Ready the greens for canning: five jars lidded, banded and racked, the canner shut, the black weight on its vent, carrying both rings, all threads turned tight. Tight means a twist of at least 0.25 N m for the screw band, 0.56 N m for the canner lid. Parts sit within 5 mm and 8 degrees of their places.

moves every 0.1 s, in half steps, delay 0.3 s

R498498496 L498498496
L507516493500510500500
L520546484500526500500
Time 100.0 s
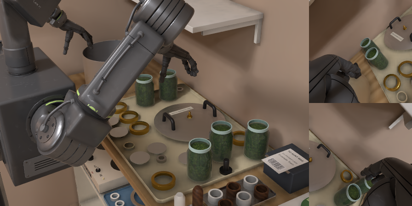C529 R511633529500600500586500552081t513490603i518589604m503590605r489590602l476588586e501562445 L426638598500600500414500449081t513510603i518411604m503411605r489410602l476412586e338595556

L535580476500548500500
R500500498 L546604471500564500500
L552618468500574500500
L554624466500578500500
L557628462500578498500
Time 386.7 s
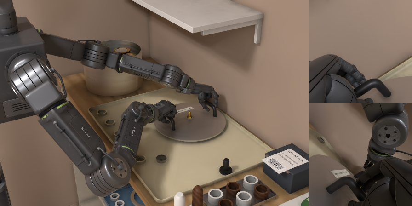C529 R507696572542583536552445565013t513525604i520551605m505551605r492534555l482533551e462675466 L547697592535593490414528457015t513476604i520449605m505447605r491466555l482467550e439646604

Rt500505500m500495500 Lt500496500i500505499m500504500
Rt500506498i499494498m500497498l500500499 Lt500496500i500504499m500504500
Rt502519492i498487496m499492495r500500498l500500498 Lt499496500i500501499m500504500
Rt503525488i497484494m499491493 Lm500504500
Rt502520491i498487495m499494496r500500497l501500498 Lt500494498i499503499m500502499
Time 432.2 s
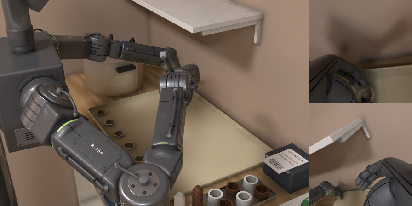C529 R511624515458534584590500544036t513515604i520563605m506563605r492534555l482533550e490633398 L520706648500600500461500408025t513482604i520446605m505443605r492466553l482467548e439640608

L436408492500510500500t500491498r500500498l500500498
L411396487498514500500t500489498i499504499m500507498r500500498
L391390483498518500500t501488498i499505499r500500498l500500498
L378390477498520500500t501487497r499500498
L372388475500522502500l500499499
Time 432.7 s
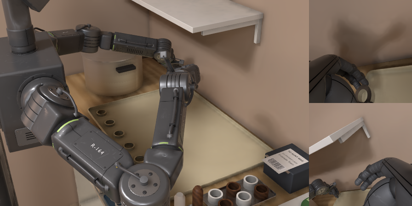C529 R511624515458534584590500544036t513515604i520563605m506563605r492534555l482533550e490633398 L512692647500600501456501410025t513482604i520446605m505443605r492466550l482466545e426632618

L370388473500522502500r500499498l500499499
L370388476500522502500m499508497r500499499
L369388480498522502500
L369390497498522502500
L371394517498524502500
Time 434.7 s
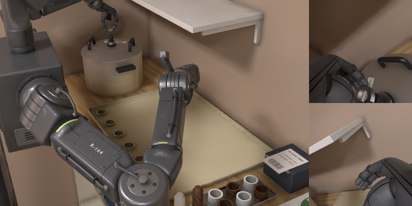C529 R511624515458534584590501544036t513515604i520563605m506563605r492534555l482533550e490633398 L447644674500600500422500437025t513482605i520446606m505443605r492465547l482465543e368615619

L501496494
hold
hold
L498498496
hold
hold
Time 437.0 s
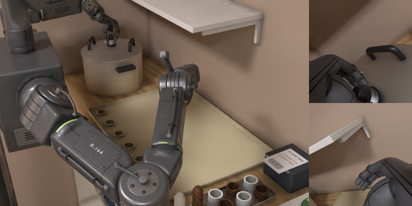C529 R511624515458534584590501544036t513515604i520563605m506563605r492534555l482533550e490633398 L448656673500600500422500437026t513482605i520446606m505443605r492464547l482465543e367615619

L498476498500498500500t500502500i500497500m500497500
L496454498500492500500t500503500i500497500m500497500
L478436499500486500500t500506500i500490500m500493500r500500502l500500502
L454428501500482500500t500503500r500501503l500501503
L419440502500474500500t500501500r500502504l501502503
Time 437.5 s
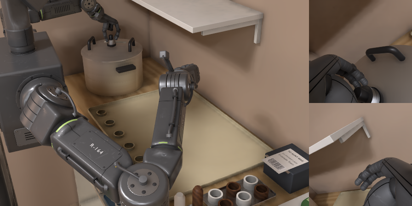C529 R511624515458534584590501544036t513515604i520563605m506563605r492534555l482533550e490633398 L448653673500600500421500439032t513485605i520443606m505440606r492464547l482465543e367615619

L393456505500468500500r500500504l500501504e439502469
L376468507500462500500r500500503
L374470509500462500500r500500503l500500503
L384472506498466502500
L403472507500472502500r500500502
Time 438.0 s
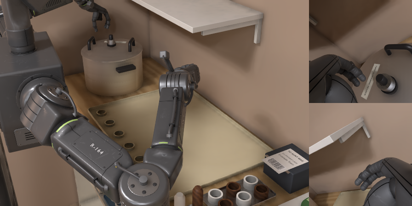C529 R511624515458534584590500544036t513515604i520563605m506563605r492534555l482533550e490633398 L433642675501600500433501425042t513488605i520434606m505434606r492465552l482467548e357614614

L435482502500482502500l500500501
Lr500500501
L486494498500496500500
hold
L498498498
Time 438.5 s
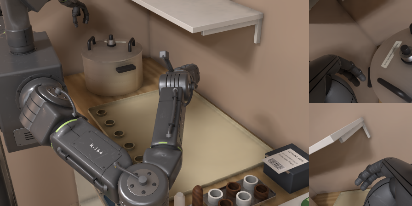C529 R511624515458534584590500544036t513515604i520563605m506563605r492534555l482533550e490634399 L415638676500600500448500415042t513488605i520434606m505434606r492466555l482467550e349614608

hold
hold
hold
hold
hold
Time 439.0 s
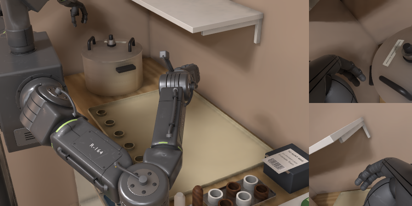C529 R511624515458534584590500544036t513515604i520563605m506563605r492534555l482533550e490634399 L415638676500600500449500414042t513488605i520434606m505434606r492466555l482467550e349614608

hold
hold
hold
hold
hold
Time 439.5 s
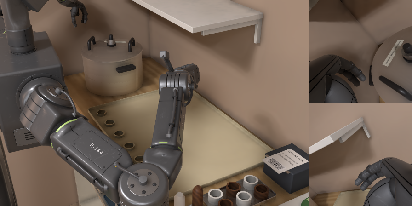C529 R511624515458534584590501544036t513515604i520563605m506563605r492534555l482533550e490634398 L415638676500600500449500414042t513488605i520434606m505434606r492466555l482467550e349614608

done
